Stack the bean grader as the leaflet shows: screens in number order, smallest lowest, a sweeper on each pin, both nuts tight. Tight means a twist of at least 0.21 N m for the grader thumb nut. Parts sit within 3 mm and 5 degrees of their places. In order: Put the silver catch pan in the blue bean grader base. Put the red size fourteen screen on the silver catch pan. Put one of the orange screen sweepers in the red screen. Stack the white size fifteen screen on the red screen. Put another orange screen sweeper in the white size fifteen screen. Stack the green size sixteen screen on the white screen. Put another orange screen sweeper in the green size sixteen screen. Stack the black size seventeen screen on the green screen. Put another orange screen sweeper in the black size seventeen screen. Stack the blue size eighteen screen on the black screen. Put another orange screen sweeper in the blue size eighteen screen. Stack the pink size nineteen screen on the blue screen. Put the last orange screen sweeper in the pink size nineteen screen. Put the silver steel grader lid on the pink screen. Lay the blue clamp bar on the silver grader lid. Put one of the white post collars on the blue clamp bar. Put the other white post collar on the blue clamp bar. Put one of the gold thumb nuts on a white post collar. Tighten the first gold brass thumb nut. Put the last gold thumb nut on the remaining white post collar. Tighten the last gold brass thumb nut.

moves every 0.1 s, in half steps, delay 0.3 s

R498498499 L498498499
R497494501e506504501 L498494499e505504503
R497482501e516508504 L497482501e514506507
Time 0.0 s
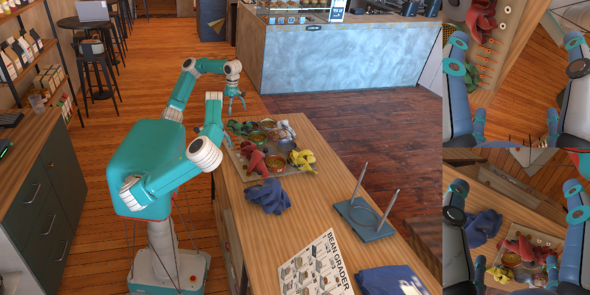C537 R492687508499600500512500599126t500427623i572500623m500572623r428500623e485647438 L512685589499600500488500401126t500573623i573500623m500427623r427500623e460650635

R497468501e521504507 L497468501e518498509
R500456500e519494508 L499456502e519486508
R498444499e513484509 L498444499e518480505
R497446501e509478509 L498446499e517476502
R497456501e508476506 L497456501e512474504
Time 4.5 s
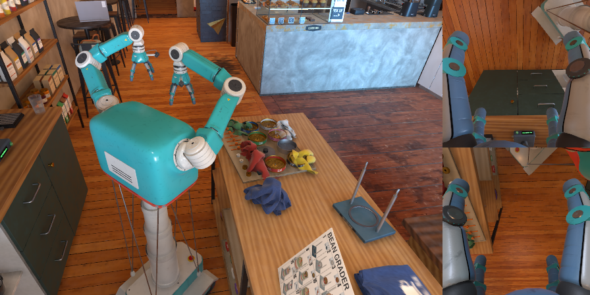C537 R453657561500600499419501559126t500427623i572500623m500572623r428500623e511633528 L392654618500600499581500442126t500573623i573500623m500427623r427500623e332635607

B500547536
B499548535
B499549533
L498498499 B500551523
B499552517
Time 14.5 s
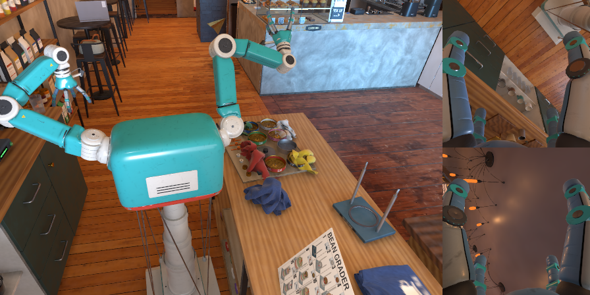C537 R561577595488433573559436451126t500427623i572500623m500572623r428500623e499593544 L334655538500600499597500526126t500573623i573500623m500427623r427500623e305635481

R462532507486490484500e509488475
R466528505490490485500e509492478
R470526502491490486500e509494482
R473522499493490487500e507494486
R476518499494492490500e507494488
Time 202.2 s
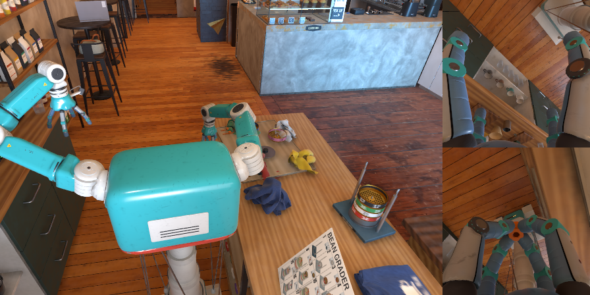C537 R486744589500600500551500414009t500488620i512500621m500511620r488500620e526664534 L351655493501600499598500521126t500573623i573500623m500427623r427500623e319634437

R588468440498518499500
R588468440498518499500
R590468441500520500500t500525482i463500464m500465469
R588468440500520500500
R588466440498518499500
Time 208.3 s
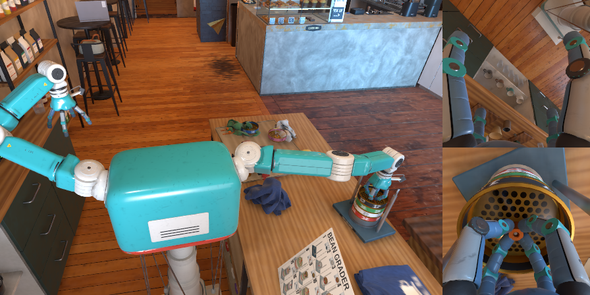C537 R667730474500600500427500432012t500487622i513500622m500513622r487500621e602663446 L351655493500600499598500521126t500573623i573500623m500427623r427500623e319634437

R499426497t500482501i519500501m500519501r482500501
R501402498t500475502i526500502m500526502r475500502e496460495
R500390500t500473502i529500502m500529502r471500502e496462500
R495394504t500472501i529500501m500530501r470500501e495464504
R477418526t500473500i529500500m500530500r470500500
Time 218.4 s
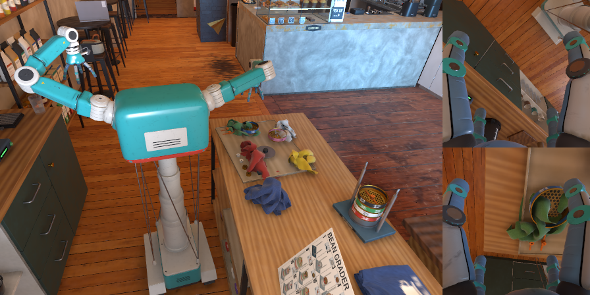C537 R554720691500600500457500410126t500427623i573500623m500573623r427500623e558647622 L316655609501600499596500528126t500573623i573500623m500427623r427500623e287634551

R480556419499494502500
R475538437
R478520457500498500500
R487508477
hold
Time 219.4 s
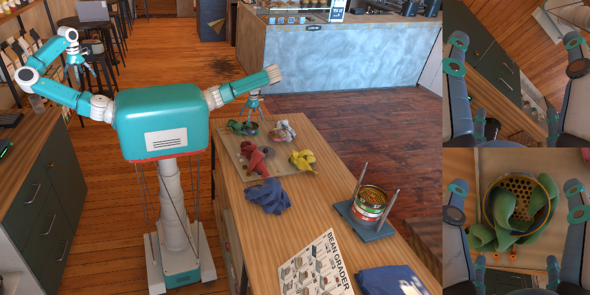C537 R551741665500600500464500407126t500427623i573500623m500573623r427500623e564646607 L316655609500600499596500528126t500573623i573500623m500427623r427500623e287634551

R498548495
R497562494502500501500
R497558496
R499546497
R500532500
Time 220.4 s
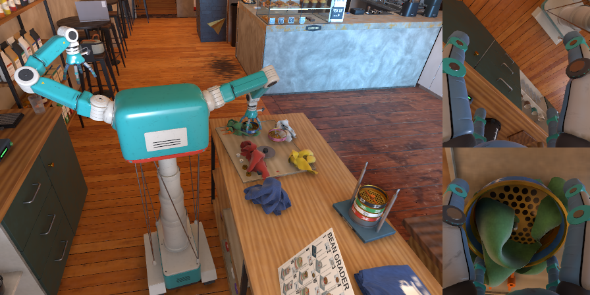C537 R550760665500600500464500407126t500427623i573500623m500573623r427500623e562652617 L316655609500600499596500528126t500573623i573500623m500427623r427500623e287634551

Rt500505500i495500500m500496500r505500500
Rt500512500i488500500m500488500r512500500
Rt500510503i486500504m500486504r514500504
Rt500501500i499500500m500500499r500500499
Rt500507502i485500502m500486502r516500502
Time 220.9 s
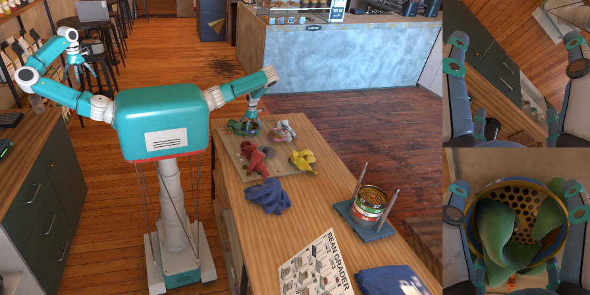C537 R550760665500600500464500407126t500430623i569500623m500570624r431500623e562652617 L316655609500600499596500528126t500573623i573500623m500427623r427500623e287634551

Rt500524502i461500499m500462500r539500499
Rt500540498i441500490m500441491r559500490
Rt500540498i440500489m500441490r560500489
R500494500
R500478500
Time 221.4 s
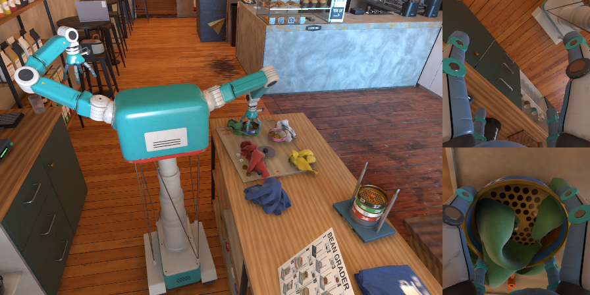C537 R550760665500600500464500407114t500436624i563500624m500564624r436500624e562652617 L316655609500600499596500528126t500573623i573500623m500427623r427500623e287634551

R502458501
R511434510
R520416526
R536422544498502499500
R545434560
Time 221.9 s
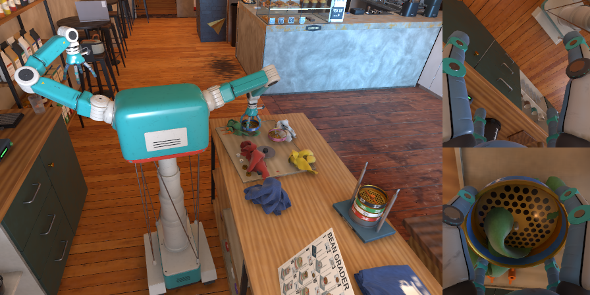C537 R551754665500600500464500407113t500437624i563500624m500563624r437500624e563651615 L316655609500600499596500528126t500573623i573500623m500427623r427500623e287634551

R540434569500502500500
R529428570
R503422563500502500500
R475420555
R456420545501502498500
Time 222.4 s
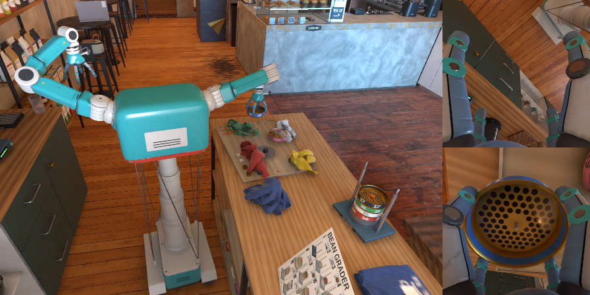C537 R561734680500600500463500407113t500437624i563500624m500563624r437500624e562648614 L316655609500600499596500528126t500573623i573500623m500427623r427500623e287634551

R444422534
R432424521
R425428510500502500500e485476512
R420430501e485476510
R417434494500502500500
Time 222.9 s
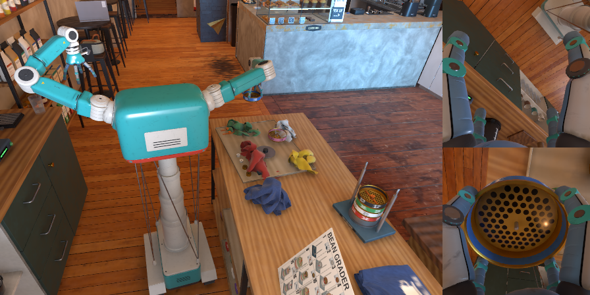C537 R551713693500600500461500408113t500437624i563500624m500563624r437500624e558646622 L316655609500600499596500528126t500573623i573500623m500427623r427500623e287634551

R418438493
R417436494500502500500
R415436494500502500500
R416436492500502500500
R418436493
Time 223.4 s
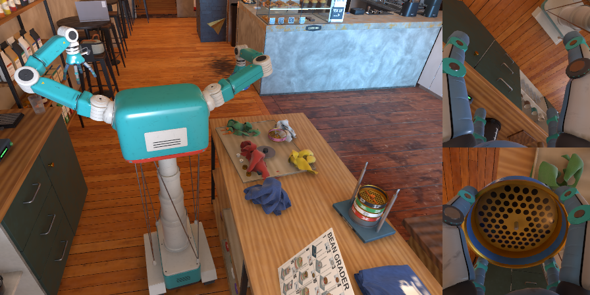C537 R528696693500600500460500409113t500437624i563500624m500563624r437500624e554641625 L316655609500600499596500528126t500573623i573500623m500427623r427500623e287634551

R418436493500502500500
R418436493m500440489
R418436493
R415436494500502500500e449468527
R418436493e445464527
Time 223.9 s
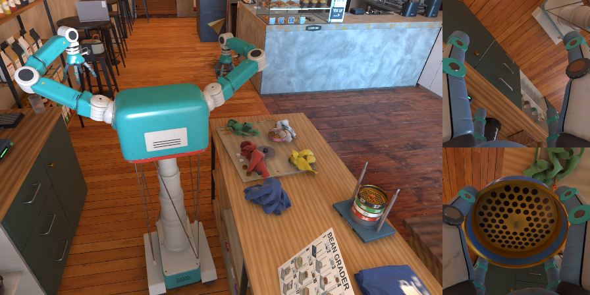C537 R505678692501600500458500409113t500437624i563500624m500563624r437500624e547636632 L316655609500600499596500528126t500573623i573500623m500427623r427500623e287634551

R419438491e444468525
R424442494501502503500
R442454494
R462468496500500500500
R481484497
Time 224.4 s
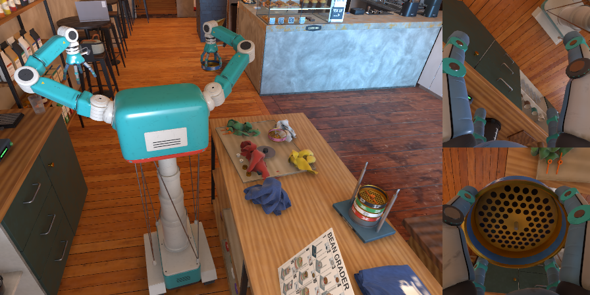C537 R482662691501600500457500410113t500437624i563500624m500563624r437500624e532628640 L316655609500600499596500528126t500573623i573500623m500427623r427500623e287634551

R496492498
hold
hold
hold
hold
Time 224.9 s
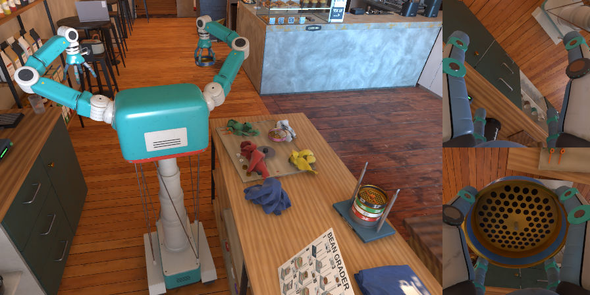C537 R475657690500600500456500410113t500437624i563500624m500563624r437500624e525624643 L316655609500600499596500528126t500573623i573500623m500427623r427500623e287634551

B498500500
B493500499
B485500499
B477500498
B470500497
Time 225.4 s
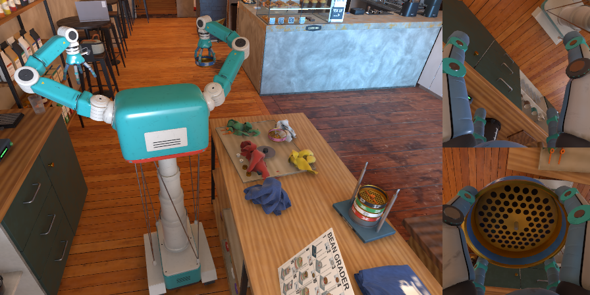C537 R475657690500600500456500410113t500437624i563500624m500563624r437500624e525624643 L316655609501600499596500528126t500573623i573500623m500427623r427500623e287634551

R501496494 B462500496
B455500495
B450500495
B444500495
B439500495
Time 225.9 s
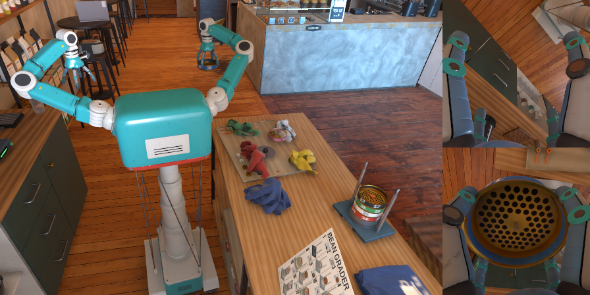C537 R480657674500600500456500410113t500437624i563500624m500563624r437500624e529624628 L320655594501600499596500527126t500573623i573500623m500427623r427500623e291634538

B436500495
B433500495
B431500494
B430500494
B430500494
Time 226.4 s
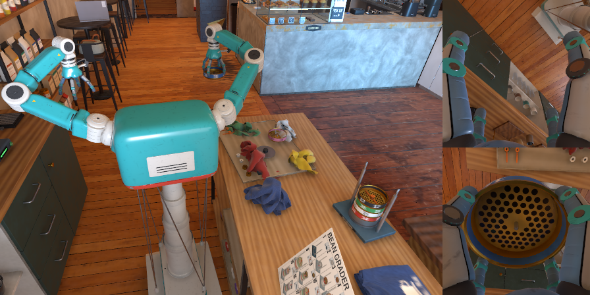C537 R491657641500600500455500411113t500437624i563500624m500563624r437500624e539624597 L330655563500600499597500526126t500573623i573500623m500427623r427500623e300634509

B431500494
Rt500538498r560500488 B434500494
B436500494
B440500493
B444500493
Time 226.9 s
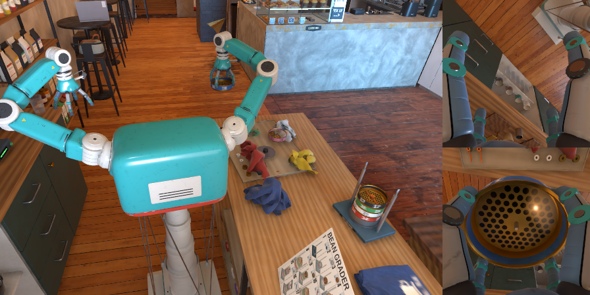C537 R502657603500600500453500412113t500437624i563500624m500563624r437500624e550624558 L340655527500600499597500524126t500573623i573500623m500427623r427500623e309634474

B450500494
B456499494
B463500494
B470500493
B478500494
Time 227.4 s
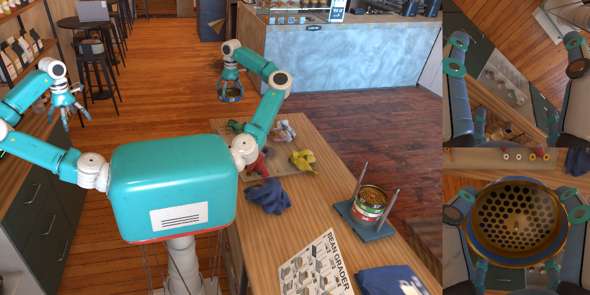C537 R511657573500600500452500412113t500437624i563500624m500563624r437500624e558624526 L348654498500600499597500524126t500573623i573500623m500427623r427500623e317634445

B486499495
B494499496
hold
hold
hold
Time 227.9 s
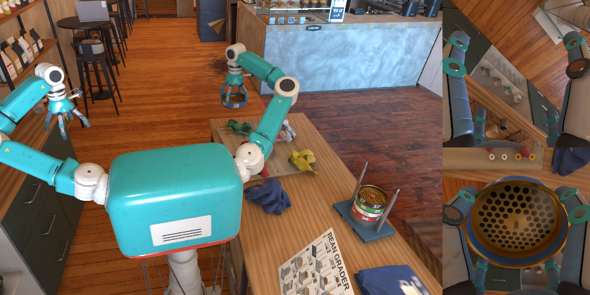C537 R515657560500600500452500412113t500437624i563500624m500563624r437500624e562624511 L352654487500600499597500523126t500573623i573500623m500427623r427500623e320634431

hold
hold
hold
R515502492 B500500500
R538508479
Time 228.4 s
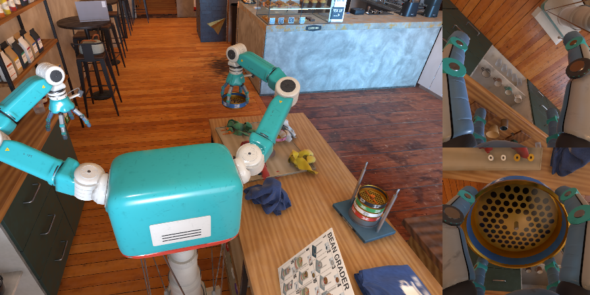C537 R516657560500600500451500413113t500437624i563500624m500563624r437500624e563624510 L352655488500600499598500522126t500573623i573500623m500427623r427500623e320634432

R563516466
R581522459
R589526456
R590526455500498500500
R589526452
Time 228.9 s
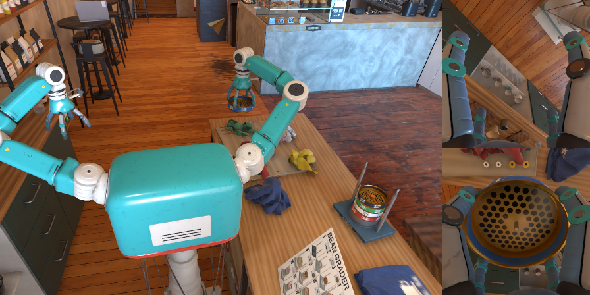C537 R525660555500600500451500413113t500437624i563500624m500563624r437500624e570626505 L352655488500600499598500522126t500573623i573500623m500427623r427500623e320634432

R588524454
R591524456
R592524458
R594520459498498499500
R595514462
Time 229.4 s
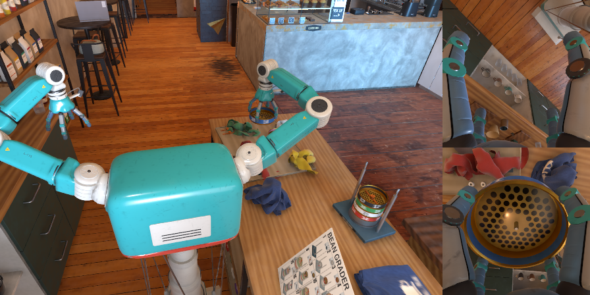C537 R550668543500600501452500412113t500437624i563500624m500563624r437500624e589634488 L352655488501600499598500522126t500573623i573500623m500427623r427500623e320634432

R597510466
R598508468500500500500
R598506468
R599504471e513524455
R599504471500498500500e509520462
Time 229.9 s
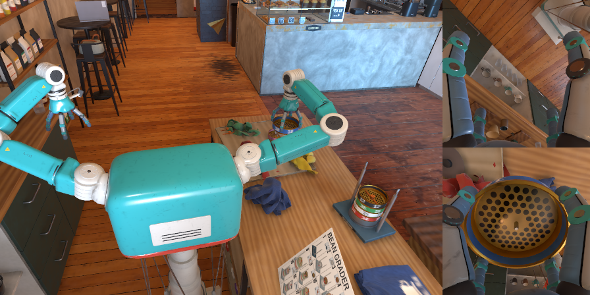C537 R577673532500600500453500412113t500437624i563500624m500563624r437500624e599641469 L352655488500600499598500522126t500573623i573500623m500427623r427500623e320634432

R599504471e506514467
R598506468
R595506466
R593510457500500500500e498494465
R587510447e494482456
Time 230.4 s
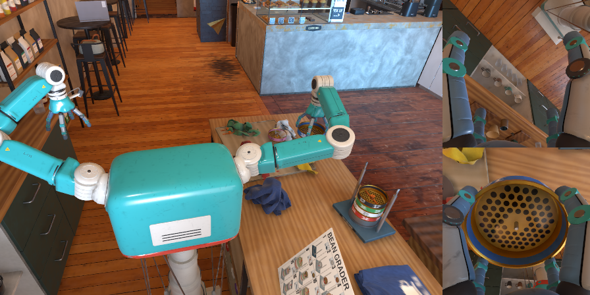C537 R604676524500600500454500411113t500437624i563500624m500563624r437500624e602646456 L352655488500600499598500522126t500573623i573500623m500427623r427500623e320634432

R578510435e492484451
R569512426500498500500
R565514419e491494448
R564514418e489494451
R562512417
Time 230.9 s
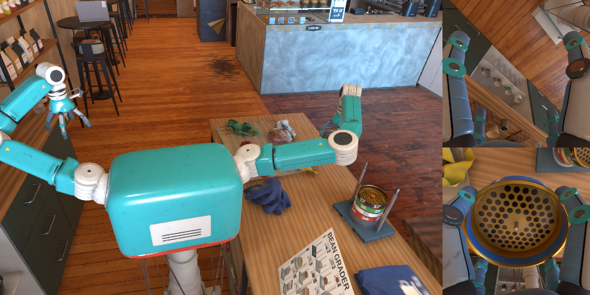C537 R628679509500600500454500411113t500437624i563500624m500563624r437500624e601644446 L352655488500600499598500522126t500573623i573500623m500427623r427500623e320634432

R561512419
R563514420501498498500
R561518419
R556526423e500516482
R548534435500500500500
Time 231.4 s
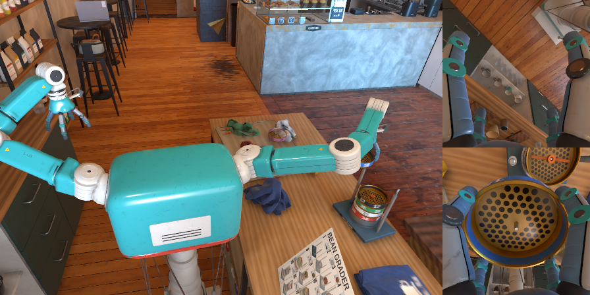C537 R645684486500600500455500411113t500437624i563500624m500563624r437500624e599644434 L352655488500600499598500522126t500573623i573500623m500427623r427500623e320634432

R529538463
R511534488t500537498i441499489m500439489r561499488
R501520498
hold
hold
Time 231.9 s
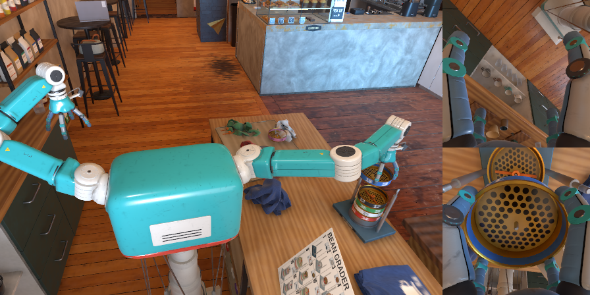C537 R657693470500600500455500411113t500437624i563500624m500563624r437500624e598647429 L352654488500600499598500522126t500573623i573500623m500427623r427500623e320634432

hold
R512508504
R524524510
R538546518t500536498i442499489m500440489r560499488
R545564522
R533572515t500536499i442499490m500441490r560499489e515534544
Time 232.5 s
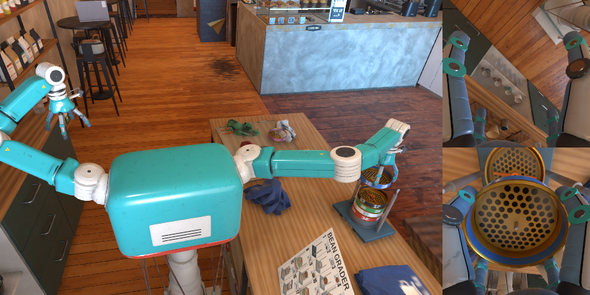C537 R658696470500600500455500411113t500437624i563500624m500563624r437500624e599648430 L352655488500600499598500522126t500573623i573500623m500427623r427500623e320634432

R517572507t500535499i443499490m500442490r559499489
R506556501t500534499i444499491m500443491r558499490
R502534501i445499492m500444492r557499491
R499518502t500533500i446499492r556499491
R500512500i446499492m500445492r556499491
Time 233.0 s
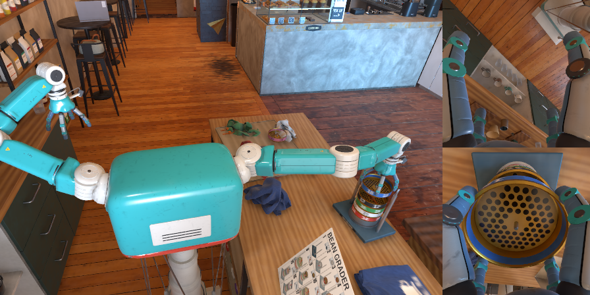C537 R667714474500600500455500411113t500437624i563500624m500563624r437500624e603655441 L352655488500600499598500522126t500573623i573500623m500427623r427500623e320634432

R499510497i447499492r556499491
R498510499t500532500i447499493r555499492
Ri447499493r555499492
R500500500i447499493r555499492
Ri447499493r555499492
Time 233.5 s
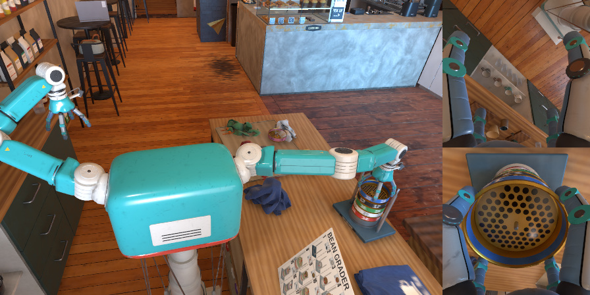C537 R667720474500600500455500411113t500437624i563500624m500563624r437500624e603658442 L352655488500600499598500522126t500573623i573500623m500427623r427500623e320634432

Ri447499493r556499492
R500502500t500524501i459499498m500457498r543499498
Rt500508501i486500502m500485502r515500502
Rt500499500i501500500m500501500r499500500
Rt500498500i502500500m500502500r498500500
Rt500497501i503500501m500503501r497500501
Rt500497500i503500501m500503501r497500501
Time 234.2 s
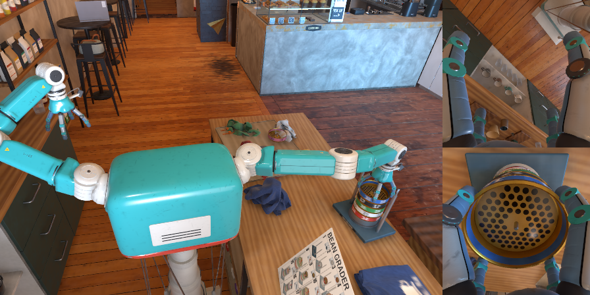C537 R667721474500600500455500411114t500436624i564500624m500564624r436500624e603658442 L352655488500600499598500522126t500573623i573500623m500427623r427500623e320634432

Rt500493499i505500500m500504500r495500500
Rt500495499m500504499r496500499
Ri503500499r497500499
hold
R500494500
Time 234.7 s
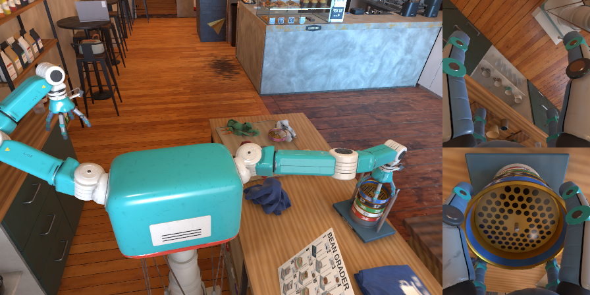C537 R667721474500600500455500411125t500430624i569500624m500569624r431500624e603658442 L352655488500600499598500522126t500573623i573500623m500427623r427500623e320634432

R500478500r499500500
R500460500
R501452498m500501500
R499456497
R500474500
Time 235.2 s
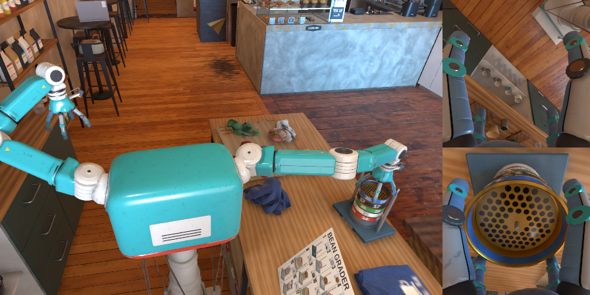C537 R667720474500600500455500411126t500427623i572500623m500572624r428500623e603657442 L352655488500600499598500522126t500573623i573500623m500427623r427500623e320634432

R500492500
hold
hold
R501478498t500505500i496500500m500496500r504500500
R498454499t500513500i488500500m500488500r512500500
